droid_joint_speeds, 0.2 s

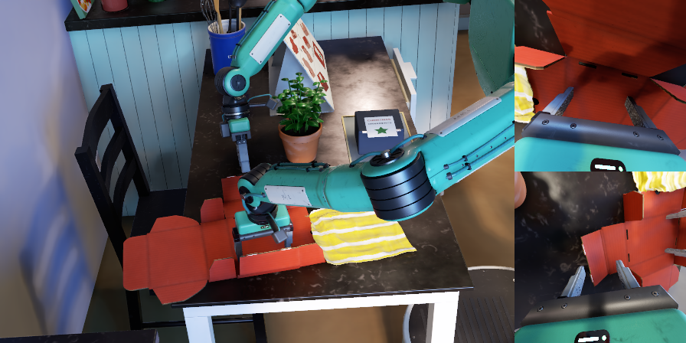R joints 97 14 -133 66 140 -49 18, 696 -65 78, -7 33 -94, -15 93 34, 60. L joints 81 36 -109 82 91 -57 -30, 648 197 16, 4 -17 -99, 97 24 0, 99. Torso joints 644. Base. Camera 559 1400 1043, 6 -83 -56, -100 -2 -8

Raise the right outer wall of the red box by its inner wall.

[0.00, 0.00, 0.00, 0.00, -0.01, 0.00, 0.01, 0.46, 0.00, 0.00, 0.00, 0.00, 0.00, 0.00, 0.00, 0.09, 0.000, 0.000, 0.000, 0.00]
